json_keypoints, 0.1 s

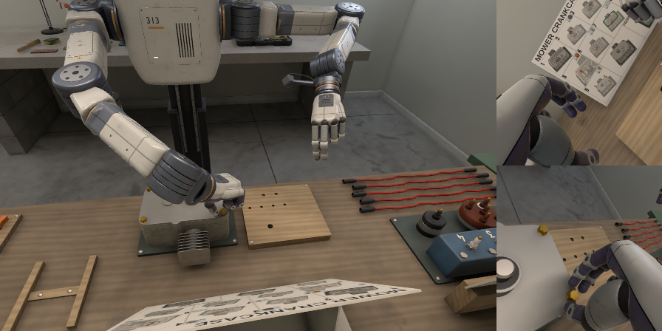R 563 102 118, -4 5 -100, -63 78 6, 17, tips 15 31 124, 23 62 125, 6 63 125, -10 40 66, -22 39 59. L 490 361 218, 32 10 -94, -87 44 -25, 50, tips 15 -15 124, 24 -79 126, 6 -79 125, -10 -40 66, -21 -39 60. Base. Camera 991 80 604, -76 14 -63, 16 99 3
{"right": {"points": [567.7, 95.9, 238.2, 574.8, 87.2, 117.3, 551.5, 116.1, 119.5], "thumb": [15.3, 30.6, 124.3], "index": [23.5, 62.4, 125.3], "middle": [6.4, 63.1, 125.1], "ring": [-10.1, 39.7, 66.0], "little": [-21.5, 38.8, 59.4]}, "left": {"points": [451.7, 349.4, 330.5, 460.1, 376.5, 208.9, 520.3, 346.2, 226.2], "thumb": [14.6, -14.6, 124.4], "index": [23.5, -79.3, 125.6], "middle": [6.1, -79.3, 125.4], "ring": [-9.6, -40.4, 66.0], "little": [-21.3, -39.2, 59.5]}, "base": [0.0, 0.0, 0.000]}

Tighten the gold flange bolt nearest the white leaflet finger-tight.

{"right": {"points": [568.7, 95.6, 234.7, 576.0, 86.5, 113.9, 552.4, 114.5, 115.9], "thumb": [15.3, 31.2, 124.5], "index": [23.5, 62.5, 125.3], "middle": [6.5, 63.0, 125.4], "ring": [-10.3, 39.6, 65.8], "little": [-21.2, 39.0, 58.9]}, "left": {"points": [452.0, 348.9, 330.4, 460.3, 376.1, 208.7, 520.7, 345.6, 226.0], "thumb": [14.6, -14.7, 124.4], "index": [23.5, -79.5, 125.6], "middle": [6.0, -79.8, 125.3], "ring": [-9.9, -40.1, 65.4], "little": [-21.1, -39.0, 59.5]}, "base": [0.0, 0.1, 0.000]}
